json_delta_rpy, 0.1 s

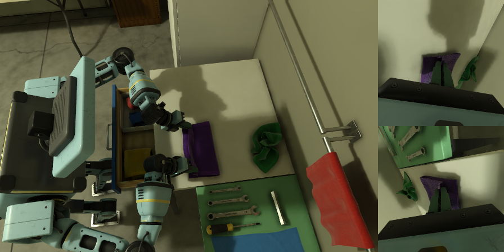R 621 -106 150, 71 -2 -71, -71 2 -71, 3. L 629 107 150, 71 -3 -71, 71 -3 71, 3. Base. Camera 558 -415 1212, 6 44 -90, 99 -16 -1

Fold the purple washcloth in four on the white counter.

{"right": {"position": {"x": -4.0, "y": 0.0, "z": -1.1}, "grip": 0.04}, "left": {"position": {"x": -4.0, "y": 0.0, "z": -1.1}, "grip": 0.05}}
